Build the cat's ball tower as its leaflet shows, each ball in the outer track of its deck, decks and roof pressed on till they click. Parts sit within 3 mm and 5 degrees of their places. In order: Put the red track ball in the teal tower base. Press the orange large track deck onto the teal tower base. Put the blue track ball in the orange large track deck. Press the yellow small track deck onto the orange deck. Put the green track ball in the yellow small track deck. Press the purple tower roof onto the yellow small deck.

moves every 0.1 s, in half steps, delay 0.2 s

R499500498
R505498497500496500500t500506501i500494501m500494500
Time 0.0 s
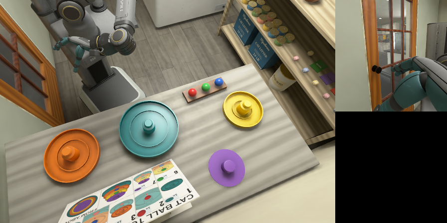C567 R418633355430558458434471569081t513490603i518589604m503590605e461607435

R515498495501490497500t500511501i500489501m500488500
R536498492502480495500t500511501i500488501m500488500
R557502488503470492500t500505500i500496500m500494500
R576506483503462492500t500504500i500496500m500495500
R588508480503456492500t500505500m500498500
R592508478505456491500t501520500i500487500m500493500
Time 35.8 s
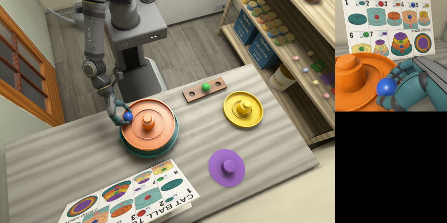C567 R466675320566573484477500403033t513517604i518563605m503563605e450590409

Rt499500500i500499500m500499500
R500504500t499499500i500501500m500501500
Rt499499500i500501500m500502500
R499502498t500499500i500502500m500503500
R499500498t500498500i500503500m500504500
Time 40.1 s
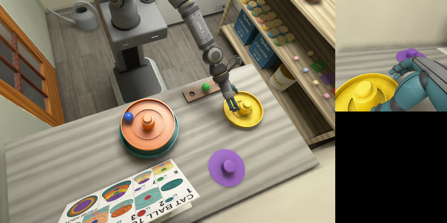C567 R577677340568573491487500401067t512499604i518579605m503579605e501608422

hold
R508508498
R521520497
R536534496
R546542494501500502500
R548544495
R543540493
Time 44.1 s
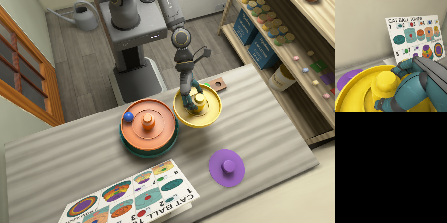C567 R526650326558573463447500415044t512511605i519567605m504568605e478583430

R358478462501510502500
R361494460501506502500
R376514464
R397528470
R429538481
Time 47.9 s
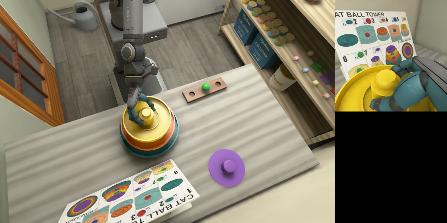C567 R485659315552575458439498421054t518506604i520572605m505572605e474585423

R444436549t497498500i498502500m499503500
R459442553502494499500t498501500i499498500m499497500
R482460546502492499500
R501474539502488499500
R511484537500488500500
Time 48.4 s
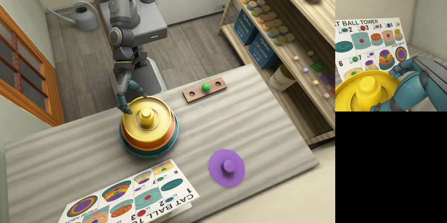C567 R477648325553574460441499419065t513501604i518578605m504578605e460577433

R513486536500488500500e464490531
R517486536502488499500e467492529
R523490533501486502500e474494524
R531498532500486500500e484496519
R537504531500484500500e489498514
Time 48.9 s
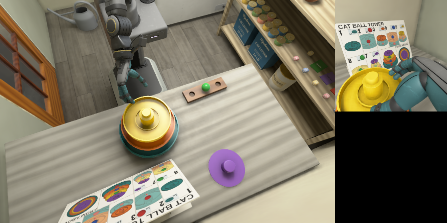C567 R480645332556575464447499415065t513501604i518578605m504578605e453575439

R539506530502484499500e485498510
R541506529502484499500e484498508
R558514537501478497500e488500503
R581524543501472497500e494500496
R598536546501468497500
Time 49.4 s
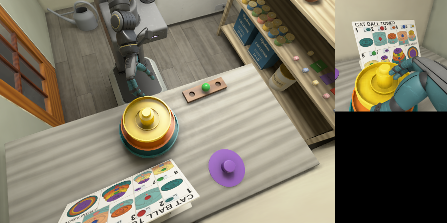C567 R488646339560575471458499409065t513501604i518578605m504578605e450574442

R600544543501468497500
R600552538501470497500
R601560536501472497500
R605566534501472497500
R605570534501474497500
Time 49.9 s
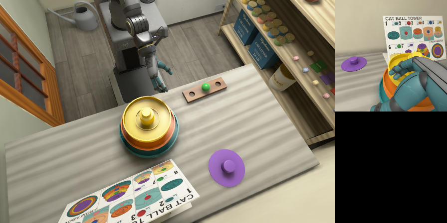C567 R510656349567573487480501402065t513501604i518578605m504578605e452575436

R604572537502474499500
R602572542502474499500
R594568548503476501500
R580558551503478501500
R563548543501484502500
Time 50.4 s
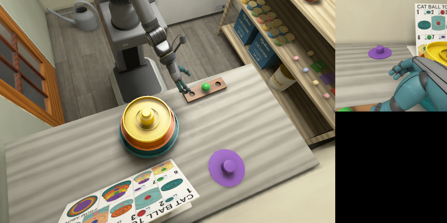C567 R530669356568573499497502400065t513501604i518578605m504578605e459581423

R545538529500490500500
R527528516
R514516507
hold
hold
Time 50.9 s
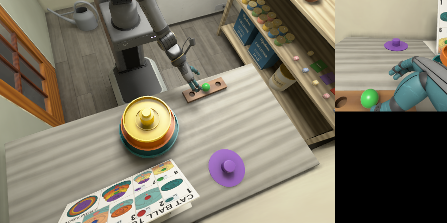C567 R539677363568573504504502400065t513501604i518578605m504578605e464585418

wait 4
R500500500
hold
hold
hold
R506510499t499503500i500498500m500497500
R515522499t499505500i500496500m500495500
R527538500497498499500i500496500
R536548501t500505500i500498500m500499500
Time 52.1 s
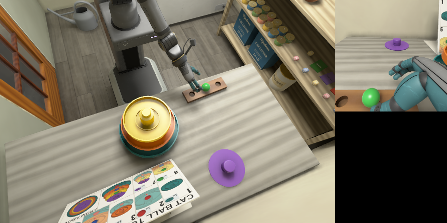C567 R541679363568573505504502400061t513503604i518576605m504576605e466586417

R537550502t501516499i500490500m500495500
R536544501497500499500t500504500i500498500m500499500
R529534500t500497500
R521526501i500504500
R512514501
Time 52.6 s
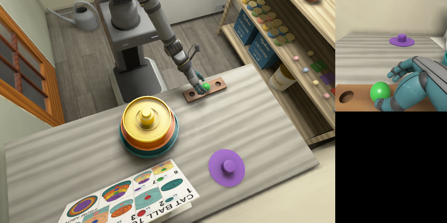C567 R547687363568573504505501400045t513513604i518570606m504572605e472593411

R504508500t500498500
hold
R499500498
hold
hold
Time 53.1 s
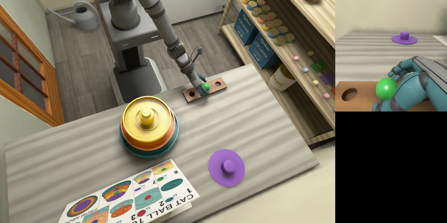C567 R549690363568573503505500400054t513506604i518573606m504572605e474594410

Rt500506500i500496500m500495500
Rt500512500i500490500m500489500
Rt500512500i500489500m500488500
Rt500503500i500496500m500499500
Rt501511498i500494499m500497499
Rt502528492i499484496m500492497
Rt504541482i499474491m500486495
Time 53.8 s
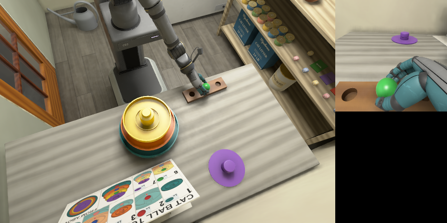C567 R549690363568573503505500400037t513514605i518564606m504564605e474594410

Ri499474491m500486496
R499488498t504540481i499471489m501483495
R499470498t504538482i499472490m501483495
R488444494500506500500t503533487i498476492m501485496
R471418490500514500500t503526491i496482495m500489497
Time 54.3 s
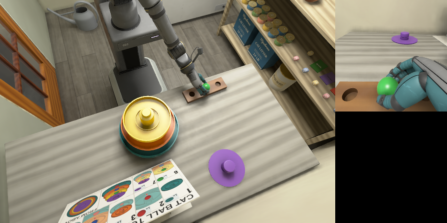C567 R549689363568573503505500400032t512519604i520562605m504564605e474593411

R448406479501524502500t503518495i496488497m500491498
R426406467501530502500t503512497i498492498m500494499
R413412457500532504500t503512498i499492499
R407416449500532504500t502515497i499491498m500493499
R406416447500528504500t502523494i499486497m500491498
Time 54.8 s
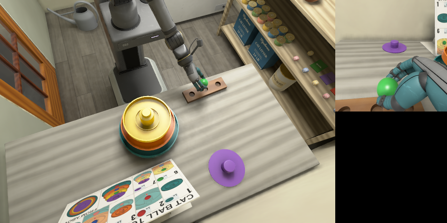C567 R541673359567574495492500400034t513517604i518563605m504563605e468582424

R405418446502522504500t502531490i499481495m500489497
R404420444502518504500t503533488i499479494m501488496
R403422440502514504500m501487496
R403424440t502532488
R402428438501506502500t501528491i500482495m501489497
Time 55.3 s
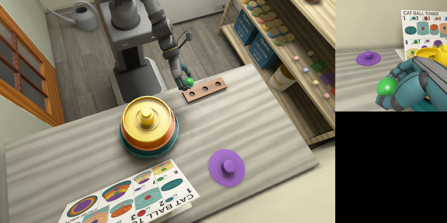C567 R521656348563576483474500403032t514517604i517562605m503563605e463576436

R396436437499502503500t501524492i500484496m501490497
R392444436t501522494i499485497
R387452436498496501500t501521494i499487497m500491497
R386460437499494498500t500520495i499488498m500492498
R381472437499494498500t500519495
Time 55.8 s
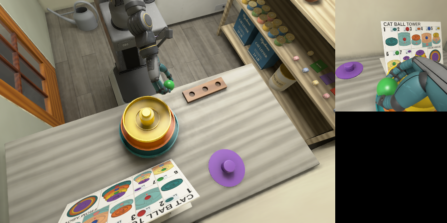C567 R500643335562577482472500404033t513517604i518562605m504563605e457575437

R379486438498494496500
R386500444498494496500
R397514452498496496500
R420524463498498496500
R446530475t501520495i499487497m501491498
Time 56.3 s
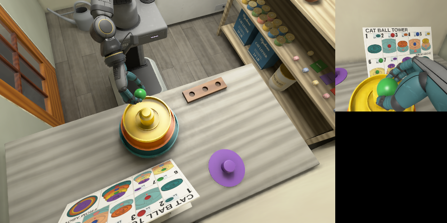C567 R477639323564575484476500403033t512517604i518562606m503563605e453578428

R471526485t501521495
R488516493
hold
hold
hold
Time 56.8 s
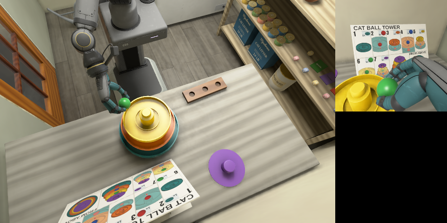C567 R468644319565574484477500403033t512517604i518562605m504563606e451580423

R506512499
R510524497502498499500
R513542498
R510554497
R506564499
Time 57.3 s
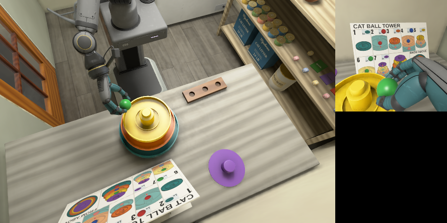C567 R469647318565574485477500403033t512517605i518562605m504563606e451581422

R502566499
R502560499e501516475
R500548500t502520495i499488497
R502534499
R500524500
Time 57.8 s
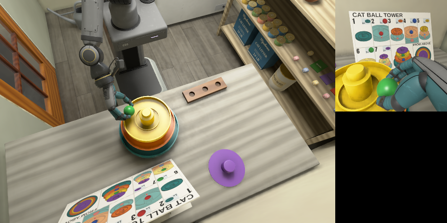C567 R470659318565574485477501403033t512517605i518562605m504563606e451584417

Rt502521494m500491497
hold
Rt503523494i499486497m500490497
Rt503528492i499484496m500489497
Rt503529491i499483496
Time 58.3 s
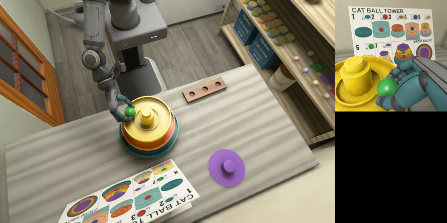C567 R470662318565574485477500403033t513517604i518562605m504562605e451585416

Rt502528491
Rt501515497i499491498m500494498
R498504501t500499500i500499500m500499500
Rt500499500i500501500m500501500
Rt500499500i500502500m500502500
R499502498t500499500i500503500m500503500
R499500498t500498500i500503500m500503500
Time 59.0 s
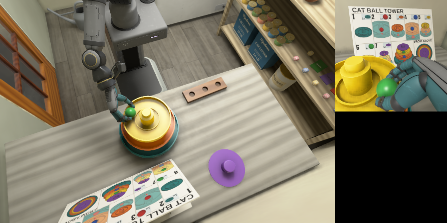C567 R470662319565574485477500403036t513514605i518563606m504563605e451585416

R497488499t500492500i500508500m499509500
R496472500t500488500i500512500m499517500
R497442499i500510500m499518499
R504412498499500498500m500508499
R527402492499502498500m500499500
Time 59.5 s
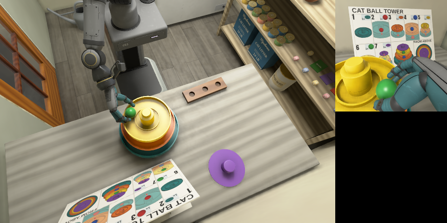C567 R470660319565574485477500403056t513506605i518574606m503575606e451584417

R560414482498504496500
R591436472500504496500m500497501
R612456466499506494500t500501500m500498500
R612470466498508492500
R604478468496508491500
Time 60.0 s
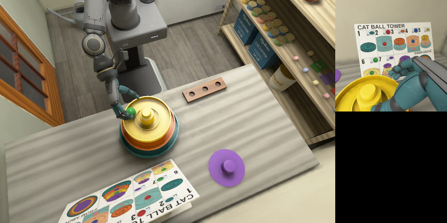C567 R479643316566573484475501403063t513501605i518577606m503578605e456582421

R583482474496508491500
R561484480496506491500
R540488487
hold
R509496496499502498500
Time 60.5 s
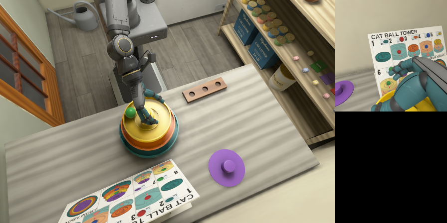C567 R498639310569569479471500404062t513502605i518577606m503577605e461584419

hold
hold
hold
R498500501 B501501500
B507505499
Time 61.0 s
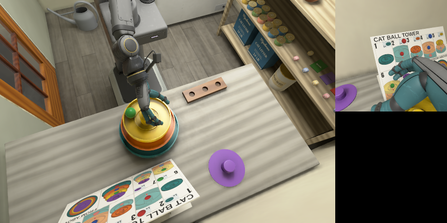C567 R500638309570568478470500405062t513502605i518577606m503577605e462584418

B518513499
B531522499
B541529499
B546532499
B547533499
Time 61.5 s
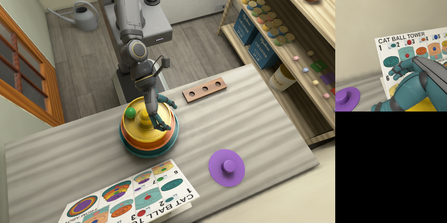C567 R511638301570568478469500405062t513502605i518577606m503577605e474584411

B544531499
B536526499
B525517499
B512508500
hold
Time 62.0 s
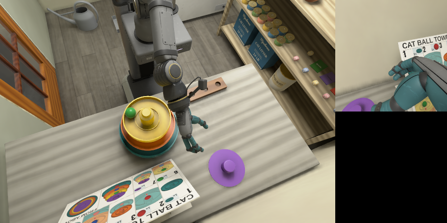C567 R532639287570568477469500405062t513502605i518577606m503577605e494584397

hold
hold
hold
hold
hold
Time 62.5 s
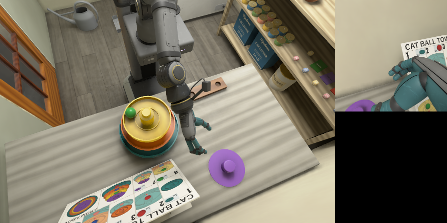C567 R532638287570568477469500405062t513502605i518577606m503577605e495584396

R510514502500506500500
R522534505501514502500
R541566507501524502500
R554594507502532504500
R562614504501536502500
R563624501500534500500
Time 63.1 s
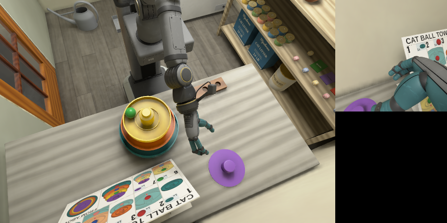C567 R537647287567568470459500409062t513502605i518577606m503577605e498585396

R560624496497530499500
R555622489496524497500
R550610485496518497500
R544596481498514496500
R533572482499508498500
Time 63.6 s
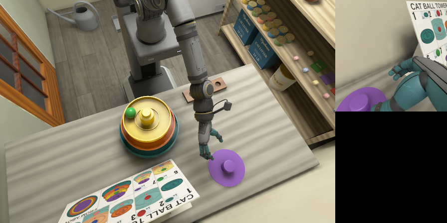C567 R549672286559568457441500419062t513502605i518577606m503577605e506597385

R524552486
R514528491
R506512495
hold
hold
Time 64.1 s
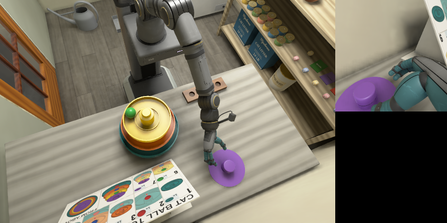C567 R554683283558567454438500421062t513502605i518577606m503577605e511606380

hold
R508508494
R517516485
R530526475
R538530468
R540532468
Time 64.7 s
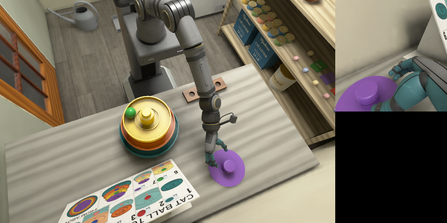C567 R558686280558567455438500421062t513502605i518577606m503577605e512610379

R537530471
R531524476
R522516481
R512510488
hold
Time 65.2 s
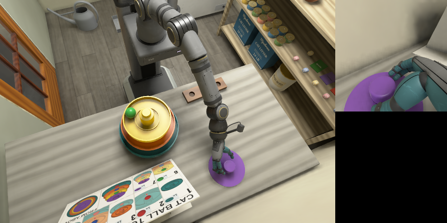C567 R564691275558568455438500421062t513502605i518577606m503577605e516622376

hold
hold
R500498500
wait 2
Rt500504500i500496500m500494500
Rt500510500i500490500m500489500
Rt500511500i500489500m500488500
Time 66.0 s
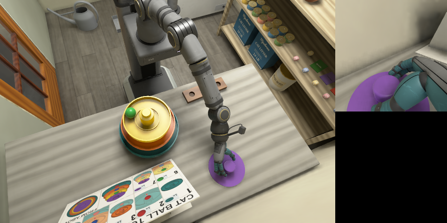C567 R565692274558567454438500421061t513503605i518576606m503576605e516624375

Rt500510500i500490500m500488500
Rt500510500i500489500m500501500
Rt501514498i499492499m500496499
Rt502530492i499483496m500490497
Rt504542484i499474491m500484495
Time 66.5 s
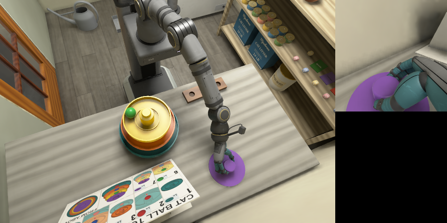C567 R565692274558567454438500421041t513512605i518565606m503567605e516624375

R497488499t503538486i499476492m501485495
R498470501i499474491m501482495
R489442505500504500500i499474492
R474414515500510500500
R453400527500518500500t504540484
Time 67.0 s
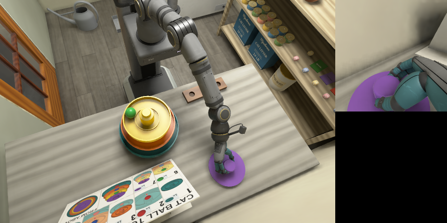C567 R565688275558567454438500421039t513513605i518563605m503565605e515621376

R432400539500526500500t505544481i498472490m501482494
R419404548500534500500
R412408553500538500500m501481494
R411408554500540500500
R411410554503540501500
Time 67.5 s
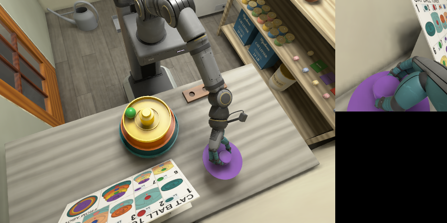C567 R552668282549567444425500434039t513513605i518563605m503565605e510601384

R410410552503538501500
R409410550503538501500
R406412549500536500500
R403416548500534500500
R397424549500532500500
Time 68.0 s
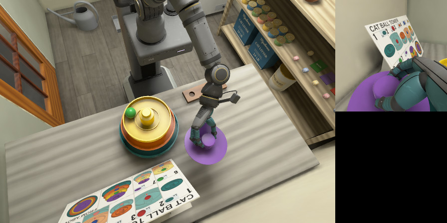C567 R533650292533567434410500456039t513513605i518563605m503565605e503586396

R394432551501528502500
R388444554503526501500
R382456554503522501500
R381470557500520500500
R377484559500518500500
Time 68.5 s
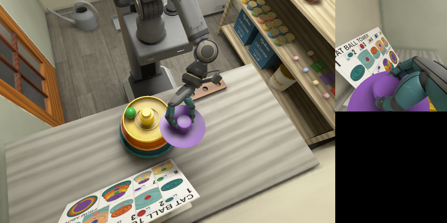C567 R511637303519567429404500474039t513513605i518563605m503565605e494578409

R385500557500518500500
R400518550502514499500
R425530538502512499500
R453536522
R475530512501504502500
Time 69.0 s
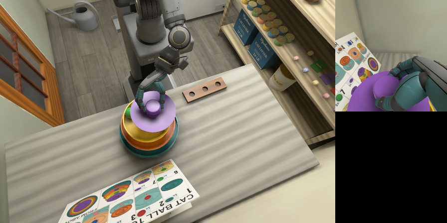C567 R489637314512567427401500484039t513513605i518563605m503565605e488574421

R489520505
hold
hold
hold
hold
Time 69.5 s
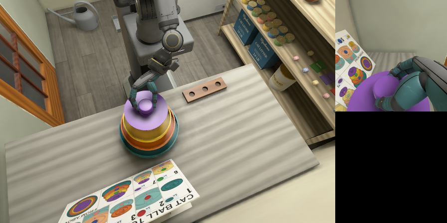C567 R486641315510567427401500486039t513513605i518563605m503565605e488574421

R500504496501500497500
R498514492505500496500
R496524491505500493500
R497530495505500496500
R498534496
R500534500
R500534500t506544481
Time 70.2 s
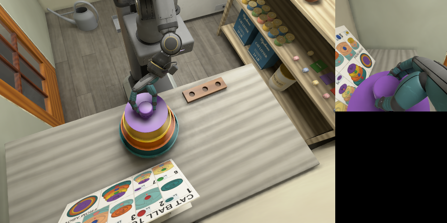C567 R486646314512569428401503486039t513513605i518563605m503565605e488574418

R500530500
R500530500
hold
R501524497
hold
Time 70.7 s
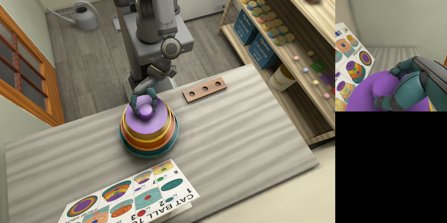C567 R485649315512568428401502486039t515513605i520563605m505565605e489575416

hold
R502524495
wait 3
R502516495t500524494i498485496m499491498
R502508495t500500501i500499500m500499500
R502500495t500499500i500501500m500501500
R502494495t500499500i500501500m500501500
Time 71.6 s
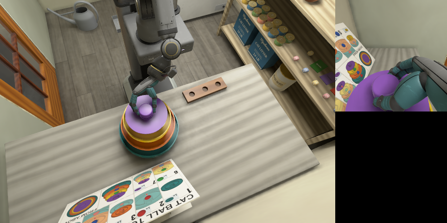C567 R485649315512568428401502486040t516512605i520564605m505566605e489575416

R503490496t500499499i500502500m500502500
R500490500t500498499i500502500m500502500
R498482514t499492499i499508500m500508500
R495470531t498489500i498513500m499515500
R490444558t498489500i498513500m499515500
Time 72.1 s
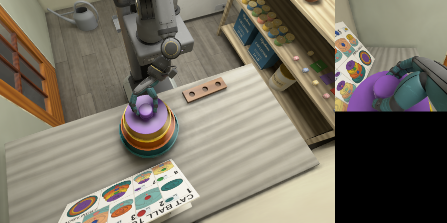C567 R485647316512569428401503486053t515506604i520570605m505572605e488575418

R489418574t498493500i498508500m499508500
R488394572t499497500m499500500
R491378555
R493380532
R495390518t499501500
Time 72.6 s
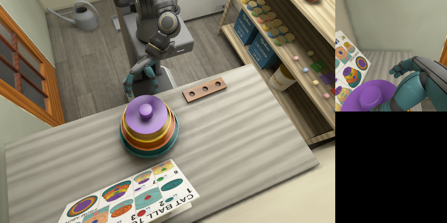C567 R483628328512569428401503486071t513497604i518581605m503581605e483573437

R496416506
R498438501
R499464498
hold
hold
